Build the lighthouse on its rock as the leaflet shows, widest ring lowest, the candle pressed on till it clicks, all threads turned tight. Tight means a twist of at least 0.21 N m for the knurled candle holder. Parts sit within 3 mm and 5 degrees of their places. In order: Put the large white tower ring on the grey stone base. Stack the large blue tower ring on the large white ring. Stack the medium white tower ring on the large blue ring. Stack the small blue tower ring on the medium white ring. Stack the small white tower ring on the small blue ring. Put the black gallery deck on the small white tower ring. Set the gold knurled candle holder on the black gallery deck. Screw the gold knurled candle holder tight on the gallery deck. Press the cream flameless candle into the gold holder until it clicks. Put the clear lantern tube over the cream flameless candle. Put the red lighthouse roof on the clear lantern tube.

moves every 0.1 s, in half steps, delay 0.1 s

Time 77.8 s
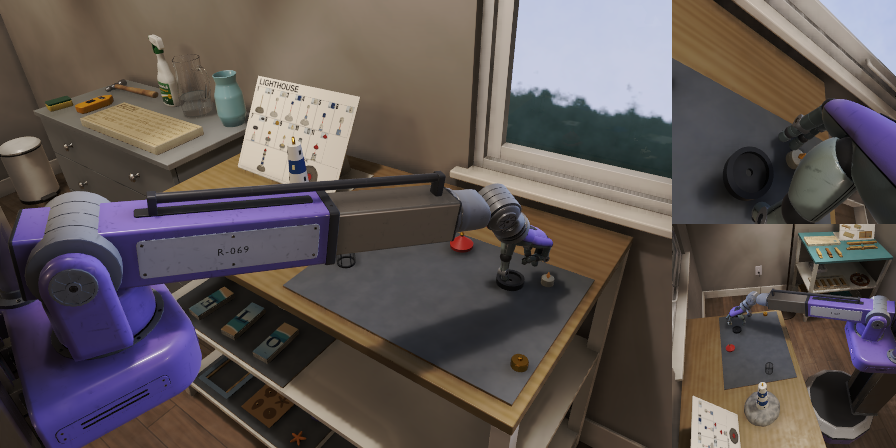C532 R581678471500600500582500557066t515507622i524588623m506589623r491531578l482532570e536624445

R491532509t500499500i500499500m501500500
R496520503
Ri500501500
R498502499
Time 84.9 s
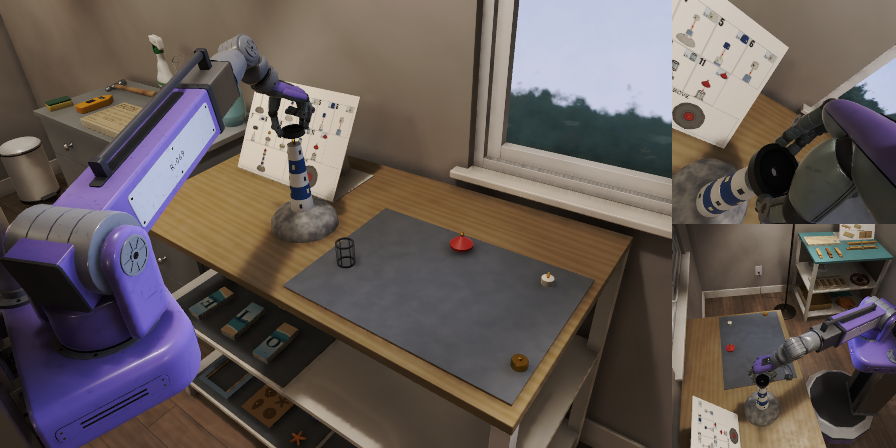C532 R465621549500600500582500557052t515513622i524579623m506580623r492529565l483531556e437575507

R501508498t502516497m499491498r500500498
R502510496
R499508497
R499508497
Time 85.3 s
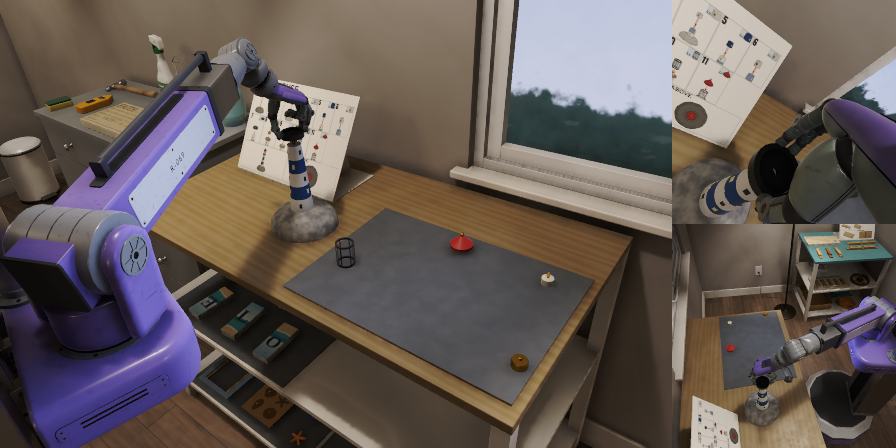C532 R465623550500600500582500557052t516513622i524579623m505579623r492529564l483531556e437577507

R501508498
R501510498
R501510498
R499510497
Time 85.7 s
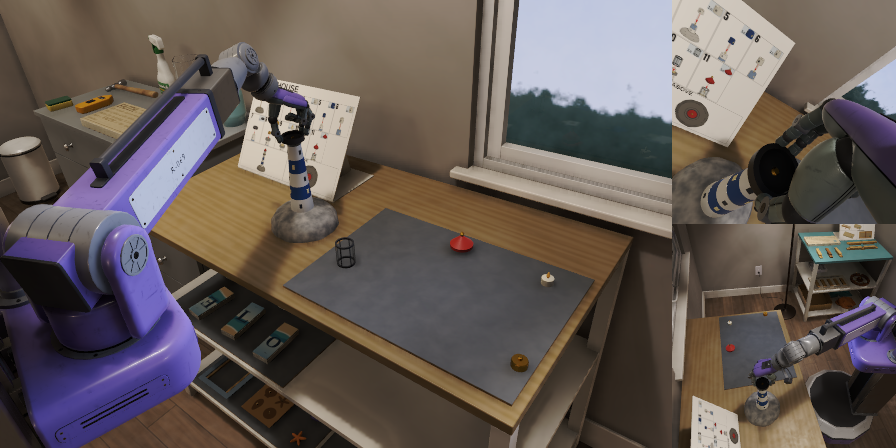C532 R465625550500600500582500557052t516513622i524579623m505579623r492529564l483531556e437579507

R499510497
R499508497
R501506498t500516497
R501504498
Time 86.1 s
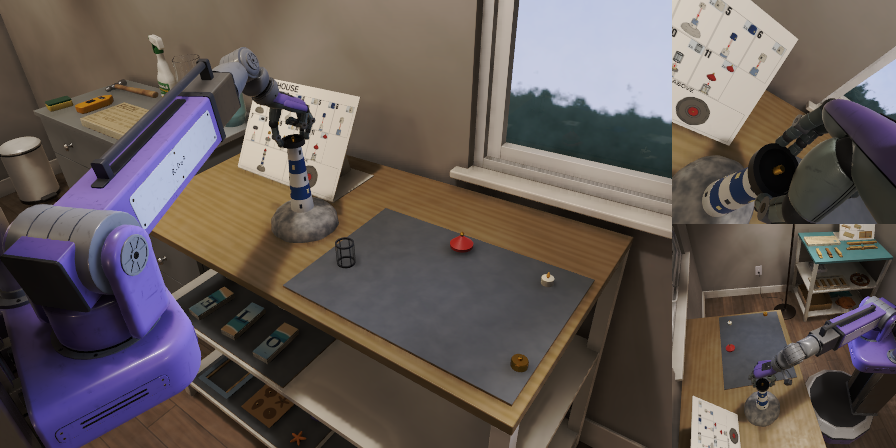C532 R465628550500600500582500557051t516513622i524579623m505579623r492529564l483531556e437581507

R501506498
R501498498
hold
Rt499515497m501492498
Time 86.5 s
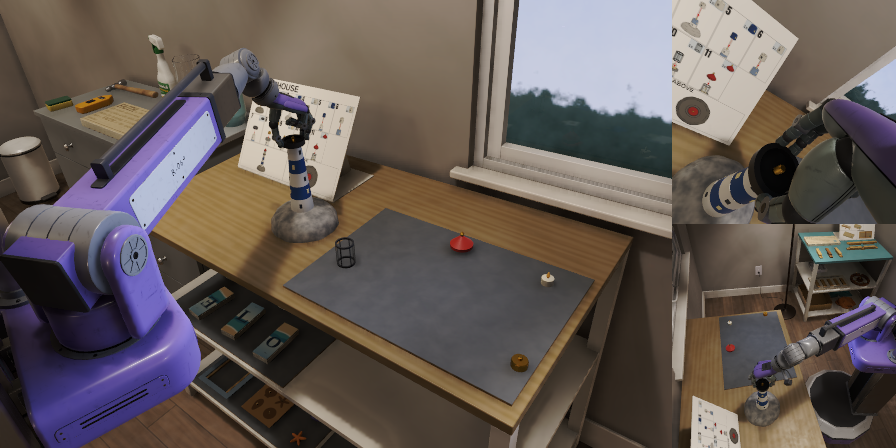C532 R465627550500600500582500557051t516513622i524579623m505579623r492529564l483531556e437581507

hold
hold
hold
R499498497t500509499i500495500m500495499r500500499
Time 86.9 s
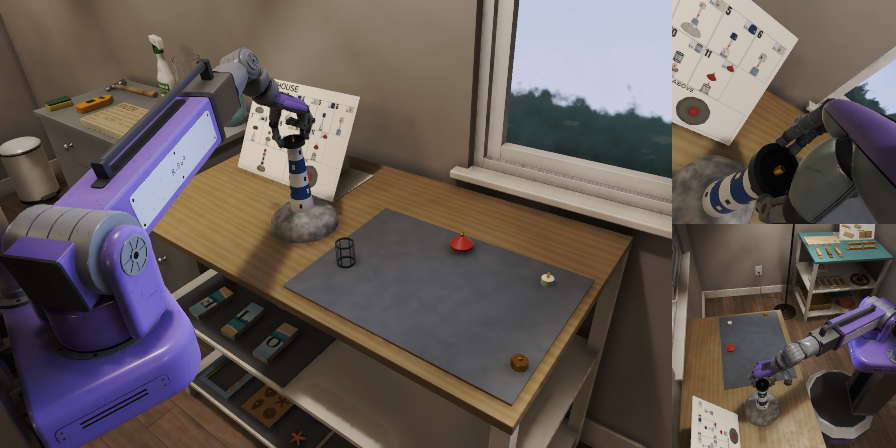C532 R465627550500600500582500557052t515513622i524579623m506580623r492529564l483531556e437581507

Rt500501500i500499500m500499500r500500499
Rt500499500i500501500m500501500r499500500
R501498498r499500500
Rt500499500i500501500m500501500r500500499
Rt500499500r500500499
Rt501497500i500503500m500503500
Rt501499500i500501500m500501500
R501496498t500496500i500504500m500504500r500500501l500500502
R502494496t500495500i500507500m500506500r500500503
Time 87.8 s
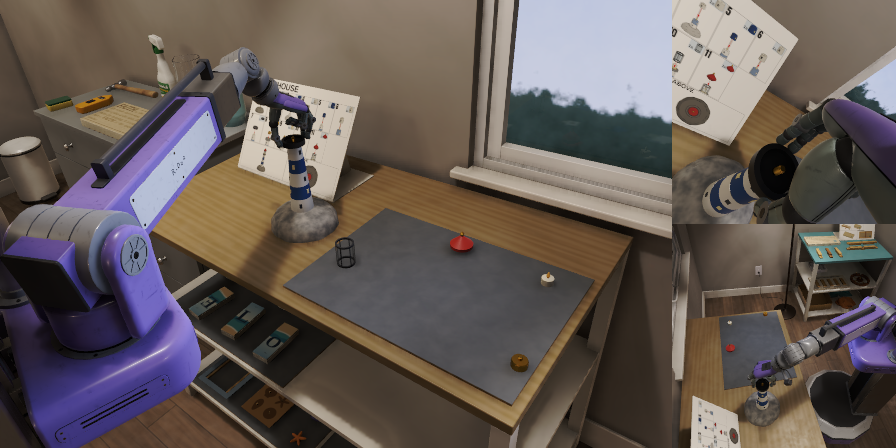C532 R465627550500600500582500557060t515509622i524583623m506584623r492529564l483531557e437580507

R503488495m500506500r499501509l500500506
R507482490t500498500m500504500l500500510
R526478475l500500506
R548480455r500502505l499501505
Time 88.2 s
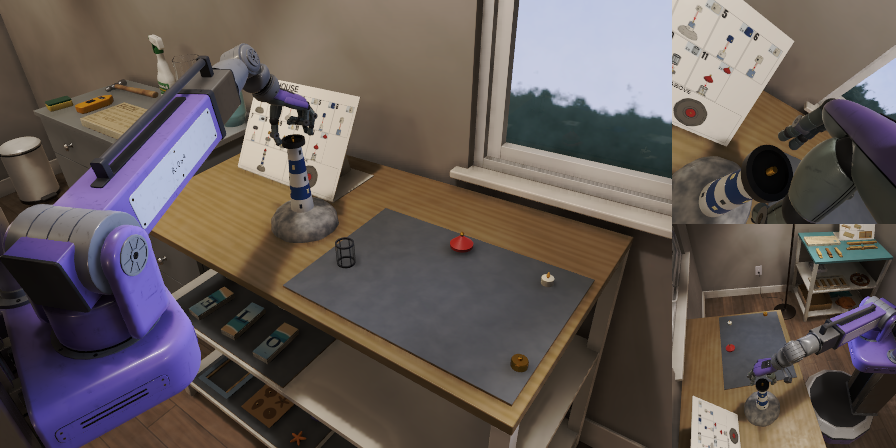C532 R466625549500600500582500557070t515505622i524590623m506589623r491529573l482531564e437579507

R566488438r500501503l500502504
R575500429r500501503
R579510426r500501502l500501504
R581516423l500500502
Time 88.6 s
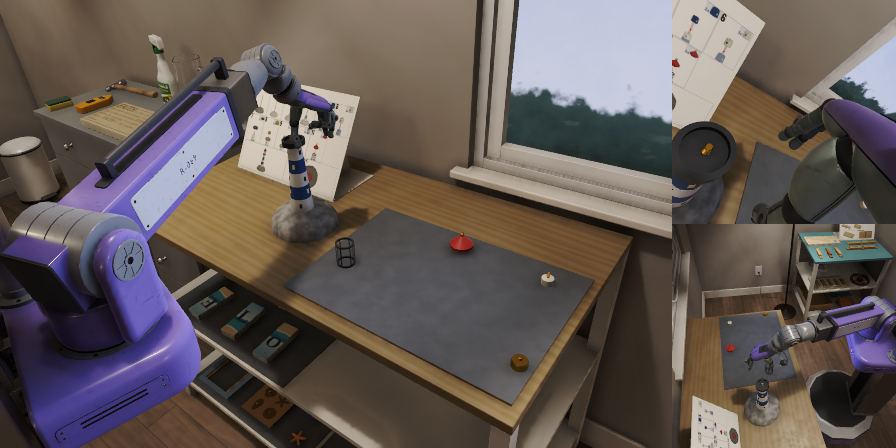C532 R482624534500600500582500557070t515505622i524590623m506590623r491531577l482533569e451578493

R579520422
R576522423l500500501
R575524422499500497500
R576528420
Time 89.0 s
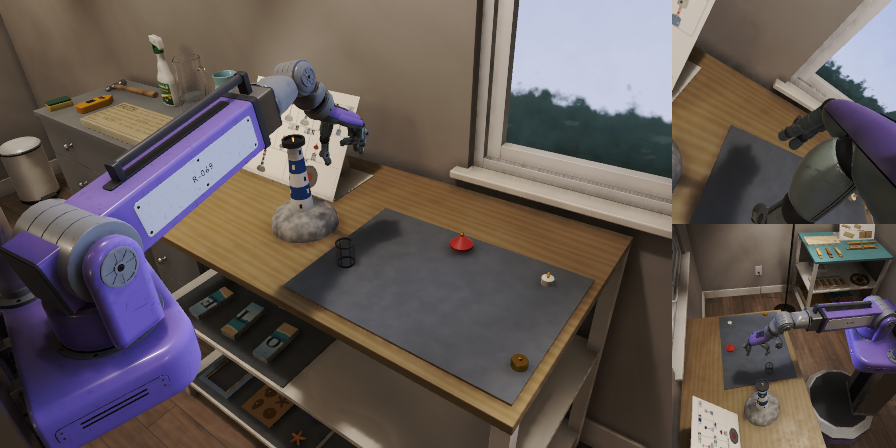C532 R499629518500600500582500557070t515505622i524590623m506590623r491532578l482532570e464582479

R573528421
R572530418
R570530417
R569530419
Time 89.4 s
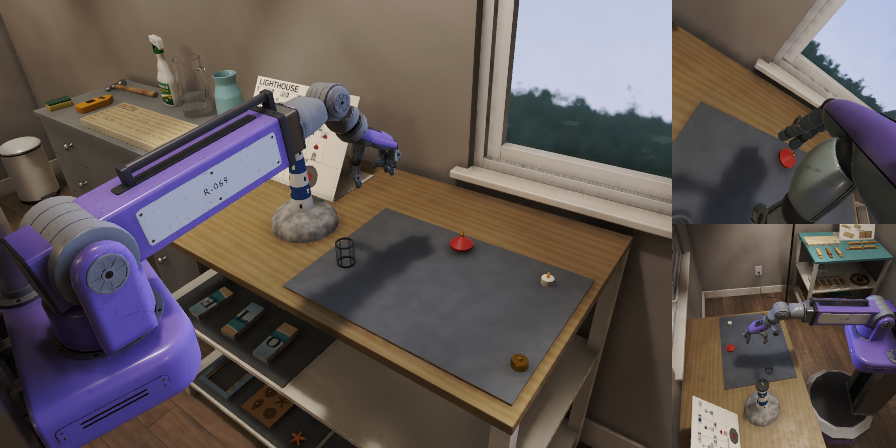C532 R515636501500600500582500557070t515505622i524590623m506590623r491532578l482532570e475588465

R567532420
R566532417
R564534416
R565534414
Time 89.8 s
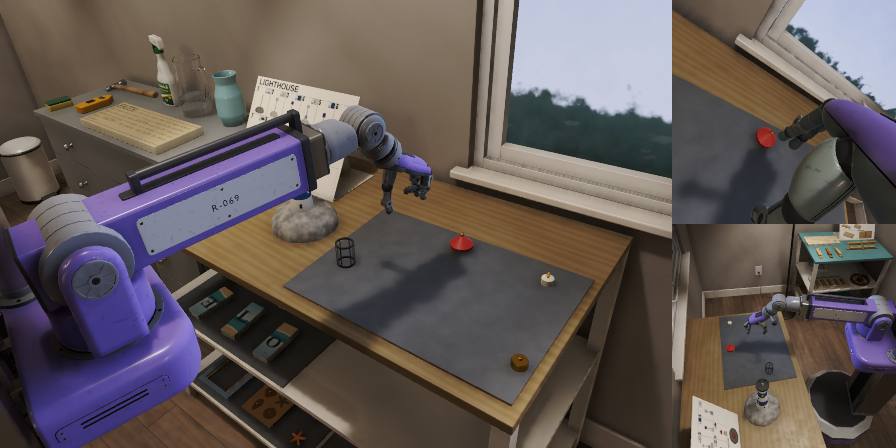C532 R529643484500600500582500557070t515505622i524590623m506590623r491532578l482532570e487594451

R560534414500500500500
R559534413
R557536412
R558536411
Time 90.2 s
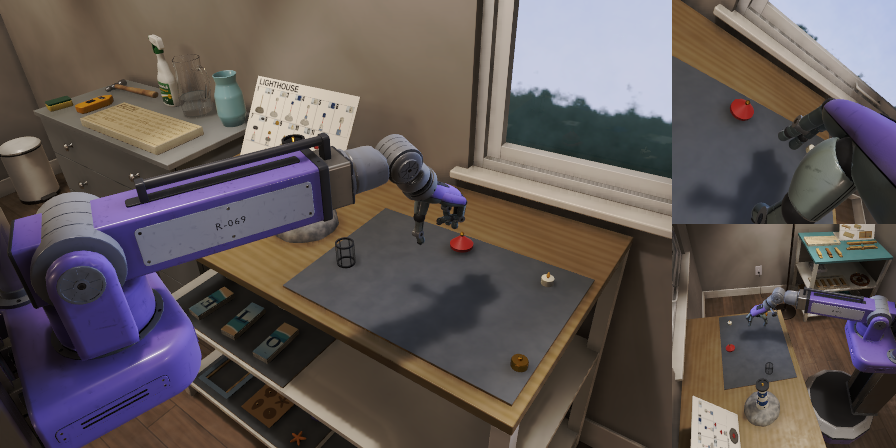C532 R542651465500600501582500557070t515505622i524590623m506590623r491532578l482532570e498600437

R555536411
R553534411
R552536410
R551536407
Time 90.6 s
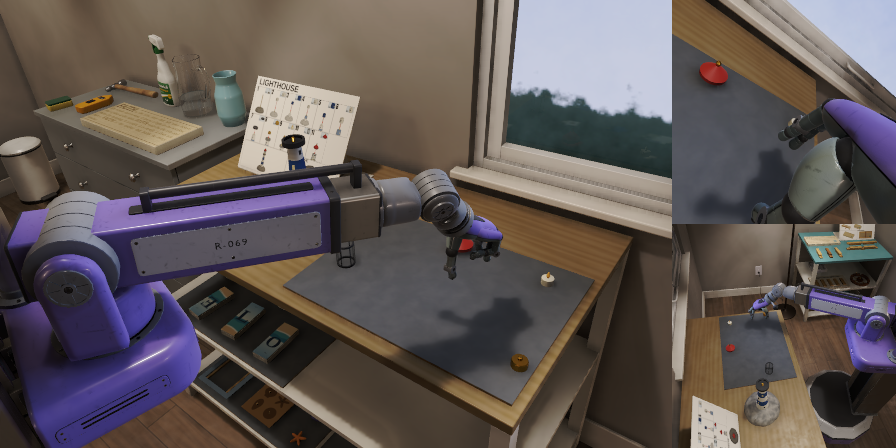C532 R552658449500600500582500557070t515505622i524590623m506590623r491532578l482532570e506605426

R547536410
R546536407
R544534408
R540534410
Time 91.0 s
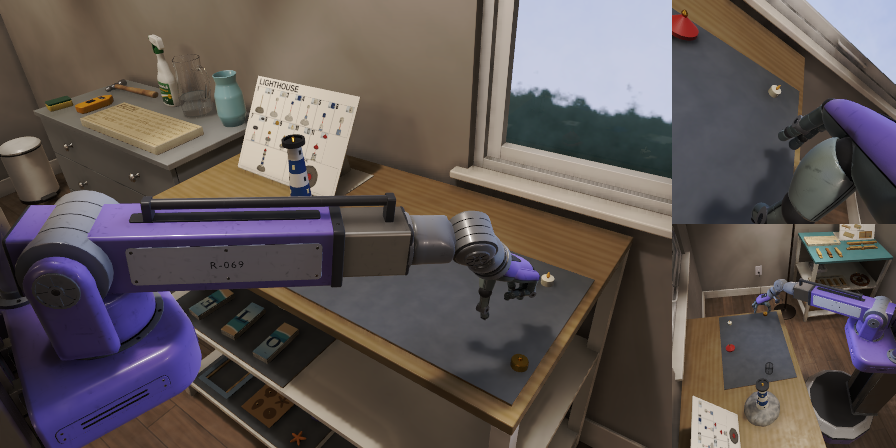C532 R564667427500600501582500557070t515505622i524590623m506590623r491532578l482532570e518613406

R534532421
R527528435
R519522451
R510516467
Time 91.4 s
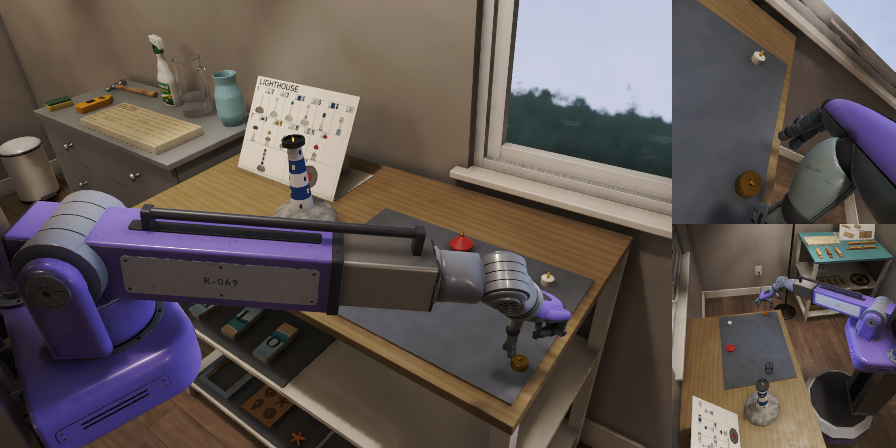C532 R570673412500600501582500557070t515505622i524590623m506590623r491532578l482532570e524619394

R505510482
hold
hold
hold
hold
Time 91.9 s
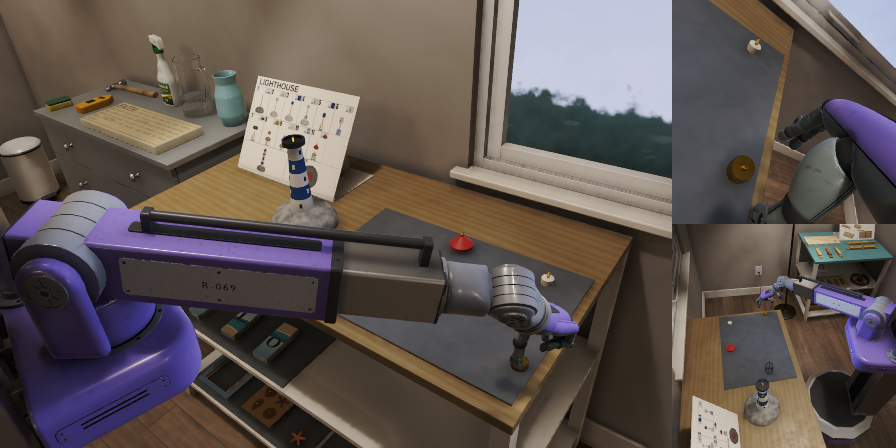C532 R571675410500600500582500557070t515505622i524590623m506590623r491532578l482532570e525620392

hold
R497500501
R496500503
hold
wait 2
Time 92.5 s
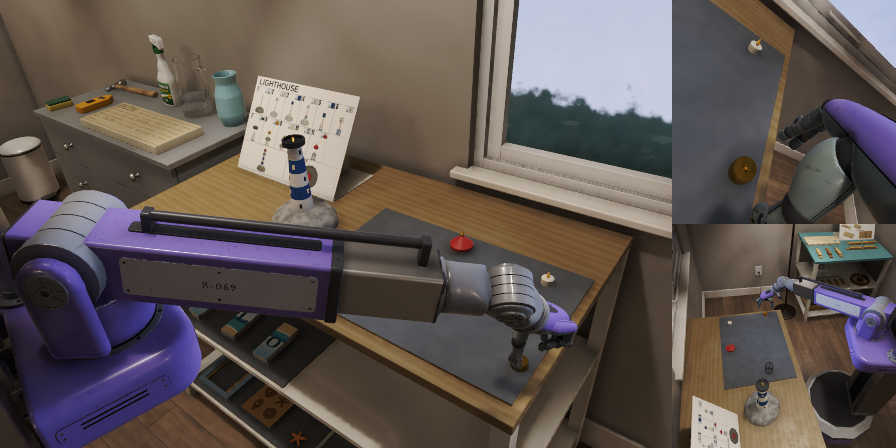C532 R570675411500600500582500557070t515505622i524590623m506590623r491532578l482532570e525620393

R493510510t500503499i499498500m500497500
R486524518t500507499i499495500m500494500
R483534520t500510500i500492500m500490500
R485536519t500510500i500490500m500489500
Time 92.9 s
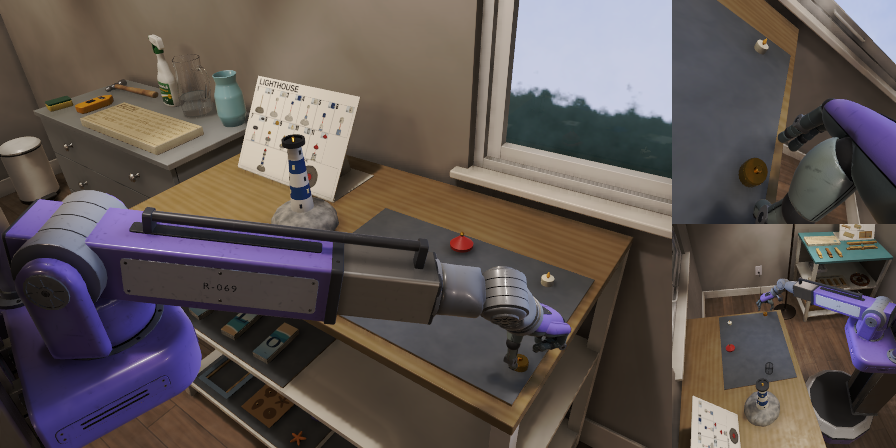C532 R568679413500600500582500557059t515511622i523585623m506584623r491532578l482532570e523624395

R489532512t500508500i500489500m500493500
R496522503t500505500i500494500m500495500
R498510499t500504500i500496500m500496500
Rt500497500
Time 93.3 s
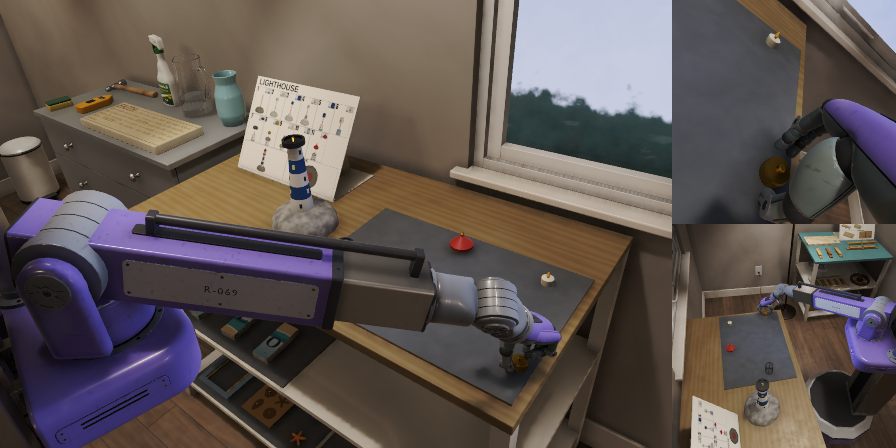C532 R567685415500600500582500557043t515518622i524576623m506576623r491532578l482532570e522628397

Rt500502499i500495500m500495499r500499497l501499498
R500498500t500498500i500499500m500499500r500499500l500500501
Rt500502500i500498500m500499500
Rt500504500i500496500m500497500r500500501
Rt500505500m500496500
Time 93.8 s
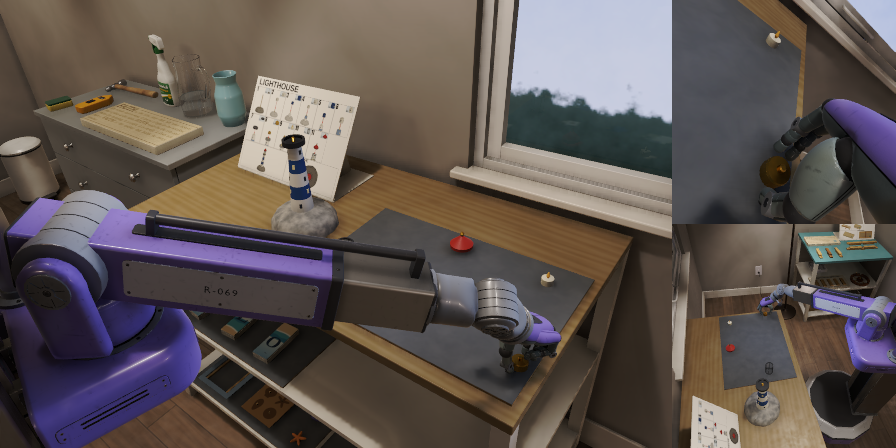C532 R567685415500600500582500557039t515518622i524573623m506573623r491531578l482532570e522628397

Rt500505500i500495500m500496500
Rt500504500i500495500m500496500
Rt500504500i500495500m500496500
Rt500504500i500495500m500496500
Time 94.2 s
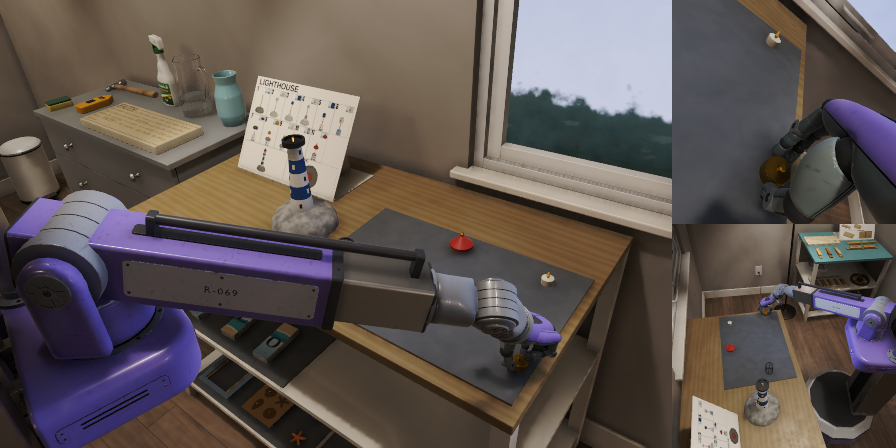C532 R567685415500600500582500557028t515524622i524566623m506567623r491531579l482532571e522628397

Rt500499500i500498500m500496500
Ri500499500m500496500
Rt500506498i499496499m500499499r500500499l501500500
Rt501514497i499494499m500497499r500499496l501499497
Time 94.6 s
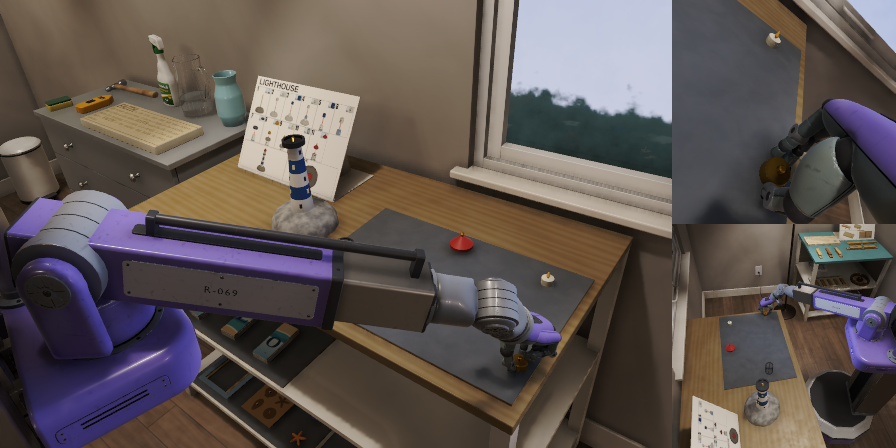C532 R567685415500600500582500557026t515523622i524564623m506564623r491531579l482532571e522628397

Rl502499496
Ri499494499m500496499r500499496
Ri499492498m500495498r500499496l502500496
Rr500499496l502499496
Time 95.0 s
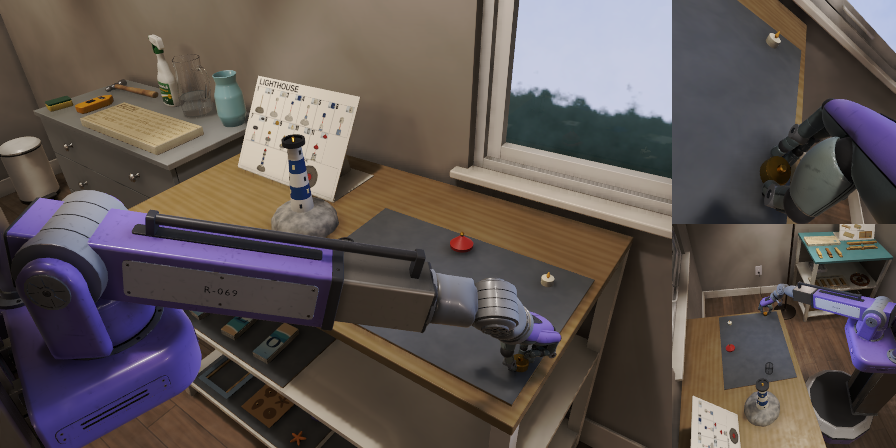C532 R567685415500600500582500557023t515526622i524564623m506565623r492530575l483531567e522628396

Rt501512497r500499496
Rr500499496l501499496
R497496501t501513496m500495498r500499496
R490486511r500499496l500500497
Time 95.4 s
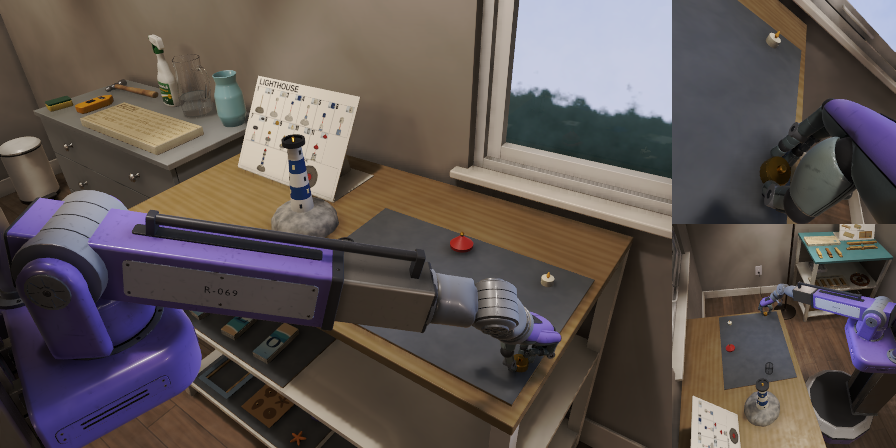C532 R567685415500600500582500557023t515526622i524564623m506564623r492529571l484530561e522628397

R478474525500496500500t502514496r500499496l500500498
R461464545500488500500r500499496
R446460564500480500500t502514496i499491498m499493497r500500496l500501498
R441456575500476500500t502515495
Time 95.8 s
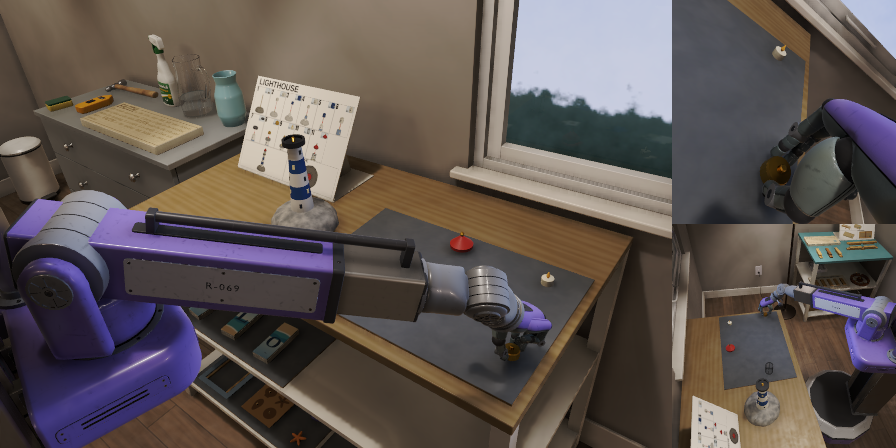C532 R562680420500600500580500560023t515526622i524564623m507565623r492528568l483530559e518624400

R438456580500474500500
R439454583502474501500r500501498
R438452585502472501500
R439450583502474501500
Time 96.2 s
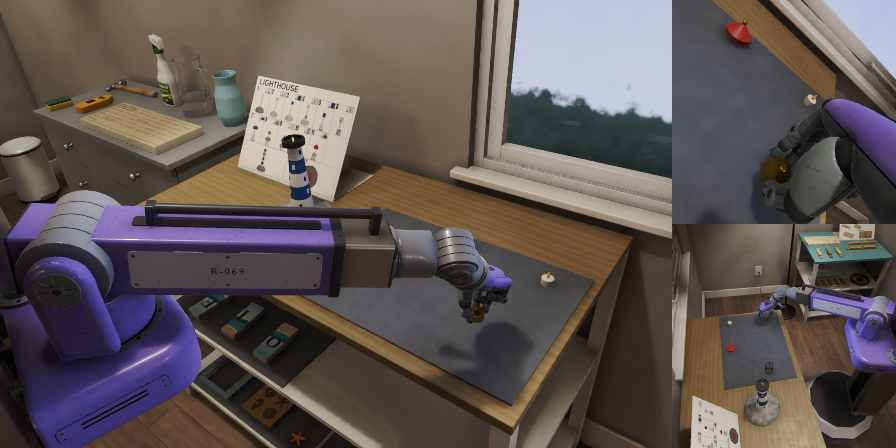C532 R550671437501600499568500574023t515526622i524564623m506564622r492528565l483531557e509616412

R439448583502474501500
R441450582501474503500
R441450582501472503500
R441450582502472501500
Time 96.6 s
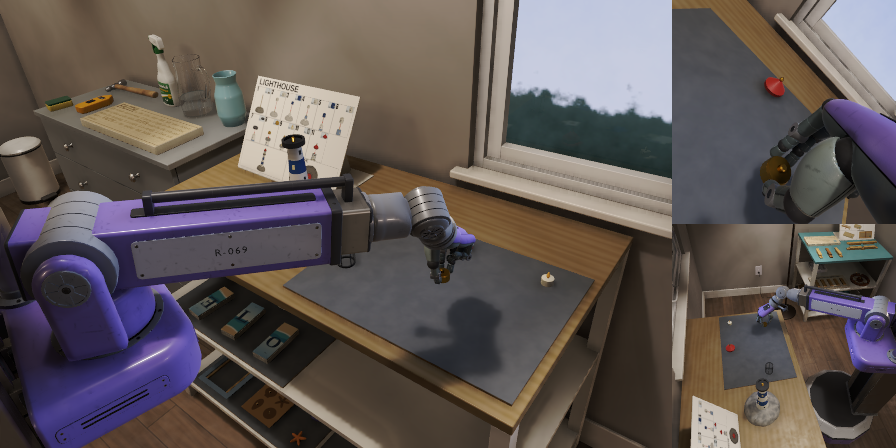C532 R535659457500600499550501587023t515526622i524564623m506564622r492529565l483531557e500605427

R441448582502474501500
R441448582502474501500
R441448582502474501500
R443450583502474501500
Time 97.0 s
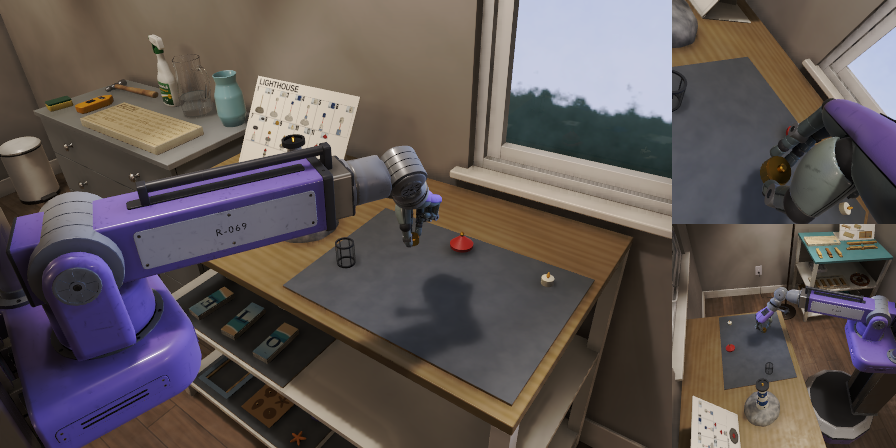C532 R524650473501600499535501594022t515526622i524564623m506564622r492529565l483531557e495599436

R442448585502474501500
R442448585502474501500
R440450584501472503500
R441452582501474503500
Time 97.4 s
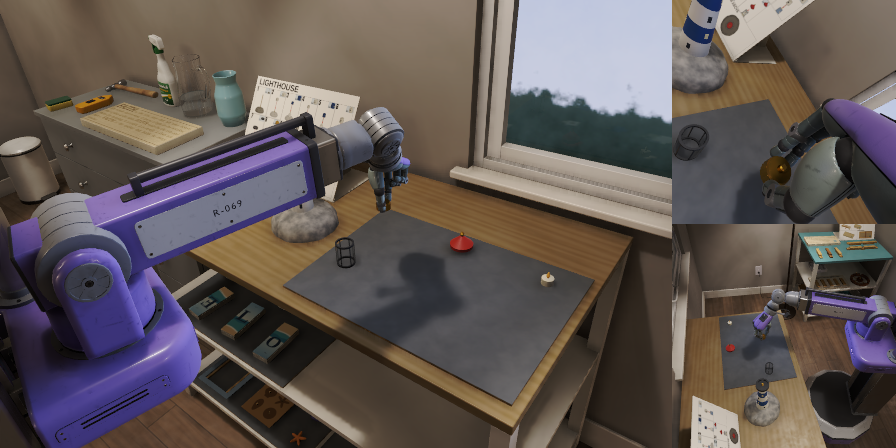C532 R510638493501600499514501599022t515526622i524564623m506564622r492529565l483531557e488588454

R440452584504474502500
R440456586504474502500
R440458586502474501500
R438460585502474501500
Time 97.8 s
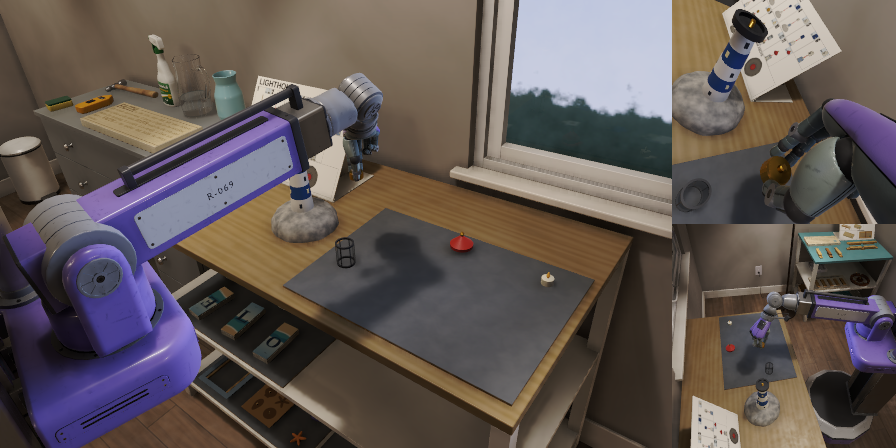C532 R499630509501600500497500600022t515526622i524564623m506564622r492529565l483531557e484583465

R438462585502474501500t503515496i498490498r500500498
R437466587501474503500
R437470587501474503500
R436476584502474501500
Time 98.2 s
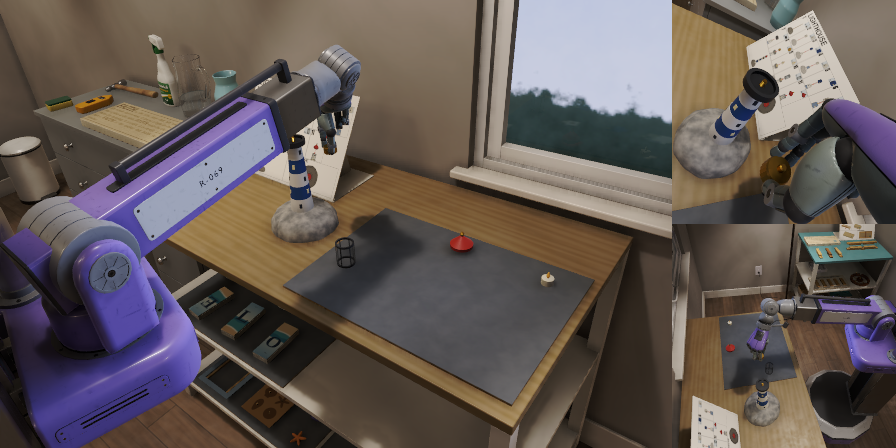C532 R486622528501600499478501597022t516526622i524563623m506564622r492529564l483531557e479576483

R436482579502476501500
R444492568502480501500
R453498556502482501500
R465500541502486501500
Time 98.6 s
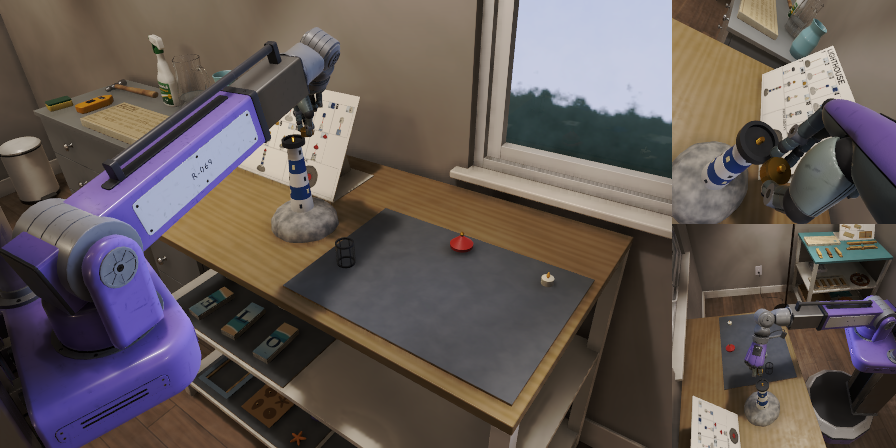C532 R472619545501600499461501592022t516526622i524563623m506563622r492529564l483531557e473573500

R475500526502492501500t501516495m500495498
R487500511502496501500
hold
hold
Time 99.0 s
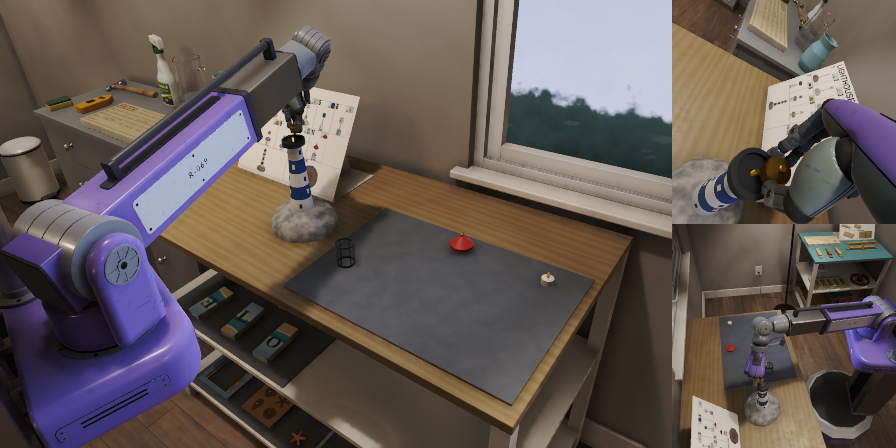C532 R467620552500600500454500589022t515526622i524563623m506564622r492529564l483531557e470574507

hold
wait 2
R502496496
hold
R500498496
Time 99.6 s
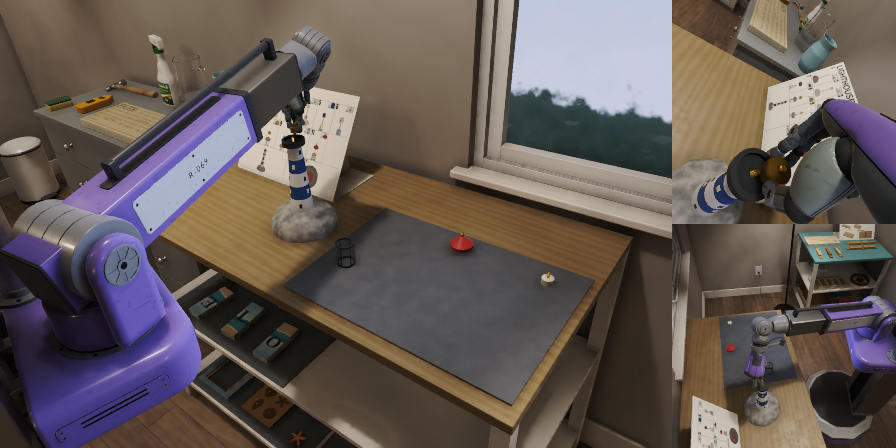C532 R467620552500600500454500589022t515526622i524563623m506564622r492529564l483531557e470574507

hold
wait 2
R496496495
R493498492
R491500491
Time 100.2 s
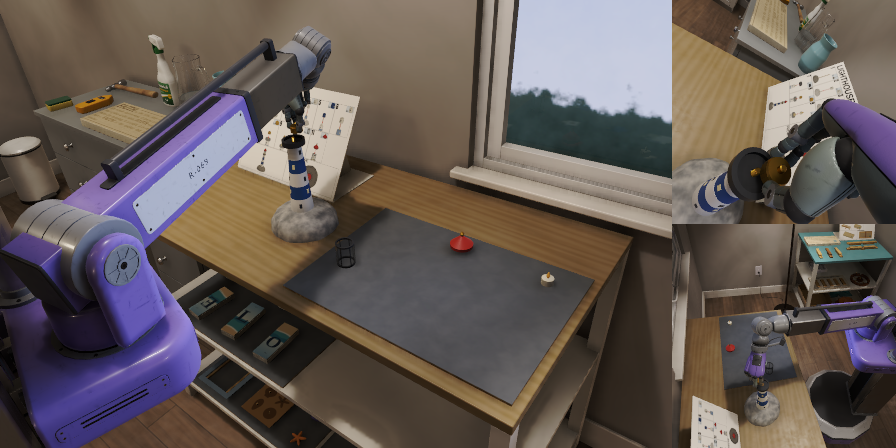C532 R467620551500600500454500589022t515526622i524563623m506564622r492529564l483531557e470574507

R490502493
R490502493
R494504495
R498506495
